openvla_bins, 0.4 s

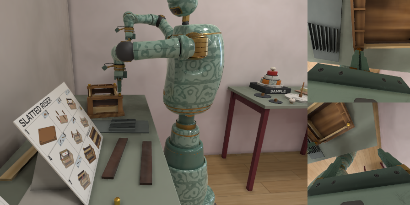R -174 -369 1491, -3 95 32, -8 -32 94, 110. L -205 -75 1264, -4 95 31, -5 -31 95, 4. Base. Camera 485, 4 -95 -31

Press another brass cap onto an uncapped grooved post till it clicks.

128 128 128 128 128 128 255 128 139 132 128 128 128 0 128 128 128
